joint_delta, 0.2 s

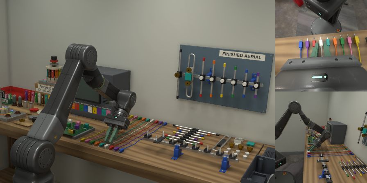R joints -48 48 73 2 101 2, 386 273 31, -47 -48 -74, -71 70 0, 16. Torso joints 320. Base. Camera 99 -1245 644, 26 94 -24, 97 -25 4

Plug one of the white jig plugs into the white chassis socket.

R500499529499471499500
